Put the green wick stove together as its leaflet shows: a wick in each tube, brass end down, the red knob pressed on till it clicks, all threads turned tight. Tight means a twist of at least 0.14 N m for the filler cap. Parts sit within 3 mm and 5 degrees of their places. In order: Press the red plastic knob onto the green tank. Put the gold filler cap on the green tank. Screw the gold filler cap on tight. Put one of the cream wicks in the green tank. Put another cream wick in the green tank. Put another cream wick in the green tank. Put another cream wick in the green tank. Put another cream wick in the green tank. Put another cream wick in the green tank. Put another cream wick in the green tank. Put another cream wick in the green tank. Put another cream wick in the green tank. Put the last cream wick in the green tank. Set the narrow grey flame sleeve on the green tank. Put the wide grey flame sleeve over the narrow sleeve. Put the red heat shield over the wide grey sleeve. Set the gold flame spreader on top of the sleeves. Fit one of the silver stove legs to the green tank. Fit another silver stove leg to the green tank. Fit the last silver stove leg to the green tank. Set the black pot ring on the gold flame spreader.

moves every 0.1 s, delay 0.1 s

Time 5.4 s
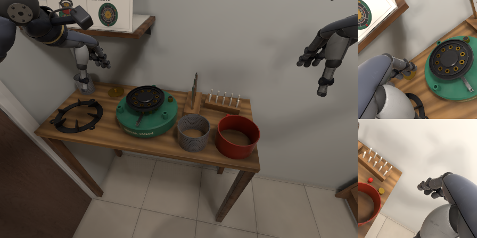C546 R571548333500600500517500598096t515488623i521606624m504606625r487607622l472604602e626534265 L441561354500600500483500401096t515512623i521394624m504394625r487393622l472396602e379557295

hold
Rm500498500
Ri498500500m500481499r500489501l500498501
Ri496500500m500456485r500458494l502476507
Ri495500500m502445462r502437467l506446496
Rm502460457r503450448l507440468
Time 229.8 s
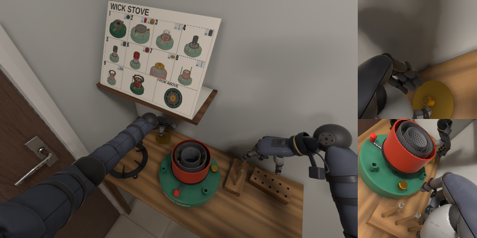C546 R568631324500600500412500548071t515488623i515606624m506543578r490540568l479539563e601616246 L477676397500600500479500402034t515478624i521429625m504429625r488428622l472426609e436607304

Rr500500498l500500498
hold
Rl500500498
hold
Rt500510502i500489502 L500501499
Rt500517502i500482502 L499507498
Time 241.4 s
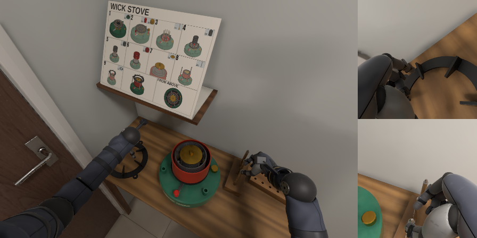C546 R560644328457588522546500589012t515527624i515566625m507544574r490540566l479539560e572631220 L432672364500600500588500453072t515512623i515394624m506457577r490460568l479461562e417620280

Ll500500498
hold
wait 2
R499505499 Lt500494502i500506502
R499510498 Lt500483502i500516502
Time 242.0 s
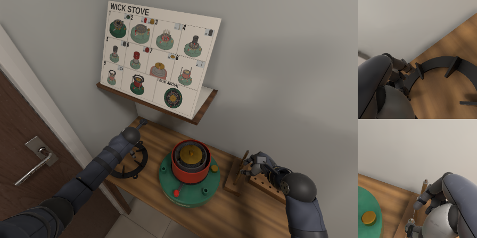C546 R560644328458588522546500589012t515527624i515566625m507544574r490540566l479539560e571631220 L432672364500600500588500453072t515512623i515395624m506456575r490460567l478461560e417620280

R499516498 Lt500483501i500516501
R499519498 Li500511500
R499518499 Lt500499500i499500500r500499499
R500514500 Lt500490500i500510500m500500498r500499498l501499498
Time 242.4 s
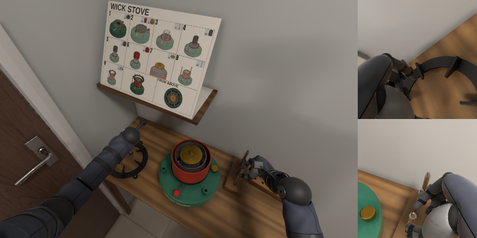C546 R560651328457588522546500589012t515527624i515566625m507544574r490540566l479539560e570631217 L432672365500600500588500453046t515495624i515412626m506456575r490460567l478461560e417620280

R500508500 Lt500494500i500502500m500500499r500500499l501500500
Lt501487499i501509499m500500498r500500498l500500499
Lt500503500i500497500m500500501r500500501l500500501
Li500497500
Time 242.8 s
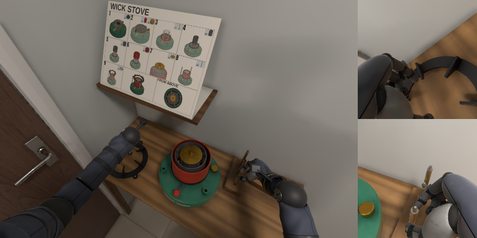C546 R560654328457588522546500589012t515527624i515566625m507544574r490540566l479539560e570631217 L432672364500600500588500453033t515485624i515419625m506456573r490460565l478461559e417620280

hold
Rt500504501i500497501
hold
Rt500504500i500495500
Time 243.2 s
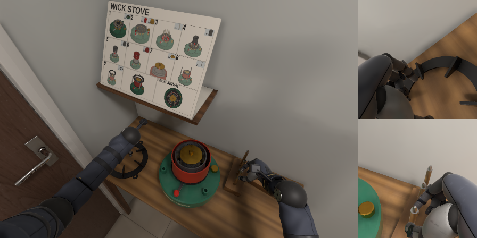C546 R560654328457588522546500589010t515529624i515565626m507543574r490540566l479539560e570631217 L432672364500600500588500453042t515492625i515414626m506456574r490460566l479461560e417620280

Rt500506500i501493500
Ri501493500
Rt500505500i501494500
Rt501502499i501496499
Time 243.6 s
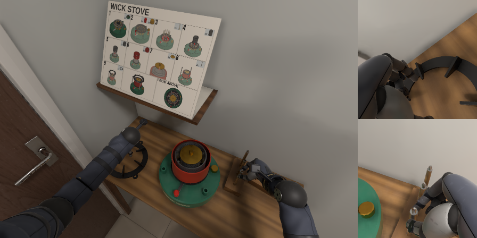C546 R560654328457588522546500589002t515534625i516558626m506543574r490540566l479539560e570631217 L432672364500600500588500453042t515492625i515414626m506456574r490460566l479461560e417620280

Rt501508497i501491497m500500499r500500499l500500499
Rt501513495i502487494m500500497r500500497l501500497
Rt501516494i502486494
R500496500m500500497r500500497l501501497
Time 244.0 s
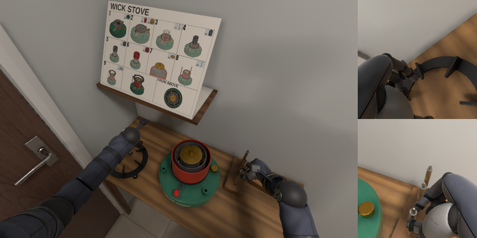C546 R560654328457588522546500589000t515535624i516557625m507544572r490540563l479539557e570631217 L432672364500600500588500453042t515492625i515414626m506456574r490460566l479461560e417620280

R500490500t502515495m500500497r500500497l501500497
R500482500i503486495m500500497r500500497l500500498
R500472500t502514496m500500497r500500497l500500498
R499467502499498500500
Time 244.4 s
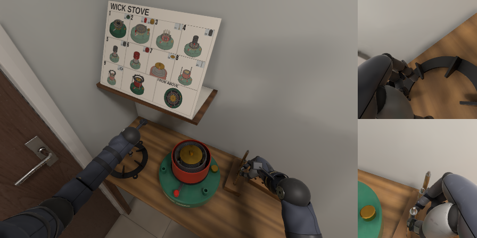C546 R560646328458588522546500589000t515536624i517557626m507544568r491540560l479539554e571631219 L432672364500600500588500453042t515492625i515414626m506456574r490460566l479461560e417620280

R495469508500493500500m500500497r500501497l500501498
R488474516500489500500
R479477527500485500500i501485494m500500497l500501498
R471480535500483500500m500501498r499501499
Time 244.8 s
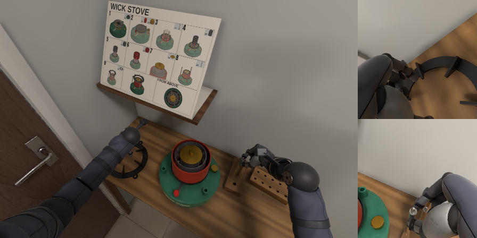C546 R555635334455588516532500595000t515536624i517557626m507544565r491541557l479540552e575630232 L432672365500600500588500453042t515492625i515414626m506456574r490460566l479461560e417620280

R466481538500483500500
R463482537500483500500e504485553
R461484536500485501500m500501499r500502499l500501499e507481550
R461489535500487501500e505479546
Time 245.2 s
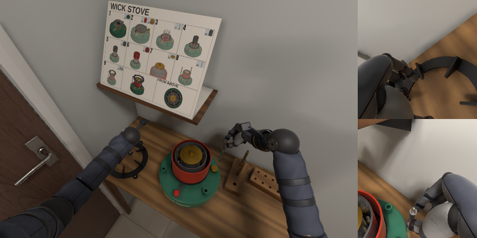C546 R539627349453588504508500600000t515536624i516557625m507545563r490542556l478541551e578624255 L432672364500600500588500453042t515492625i515414626m506456574r490460566l479461560e417620280

R463494535500488500500e502478543
R468499532501489500500e502478537
R476504525501492501500e504482526
R486507515500496501500e504489515
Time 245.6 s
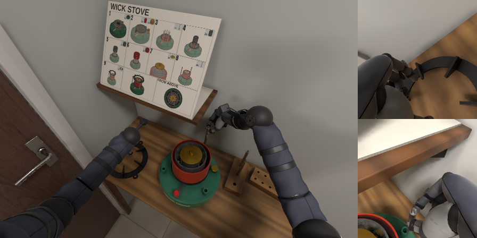C546 R526627362453588496492501600001t515536624i516557625m507546563r490543556l478542551e579615270 L432672364500600500588500453042t515492625i515414626m506456574r490460566l479461560e418620280

R495509506e502497504
R499508501e500501498
R500505499
hold
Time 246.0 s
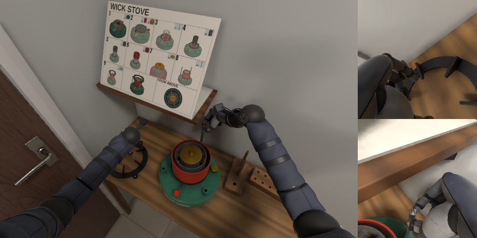C546 R524630364452588495491501600001t515536624i516557625m507546563r490543556l478542551e579614272 L432672365500600500588500453042t515492625i515414626m506456574r490460566l479461560e417620280

Rt503514495
R500500500
hold
R501501499
